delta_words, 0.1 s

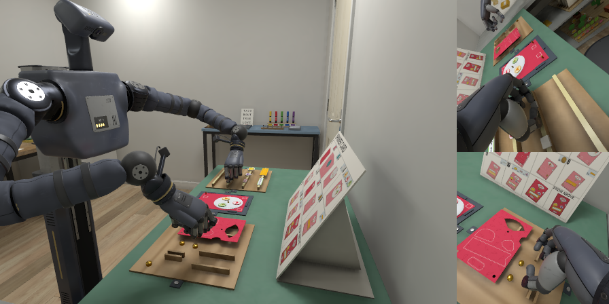R -94 353 603, -5 93 35, 99 9 -11, 17, tips 17 25 106, 17 70 107, 7 44 75, -10 40 66, -21 39 60. L 3 401 1063, -1 100 -3, 25 3 97, 2, tips 18 -34 106, 18 -60 107, 6 -43 68, -10 -40 61, -21 -39 55. Camera 412, 0 24 97, 100 2 0

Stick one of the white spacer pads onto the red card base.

R right 0 open 1t500500500i500499500m500500500r500500500l500500500 L down 1 close 2t501495498i501505498m500500497r500500498l500499498
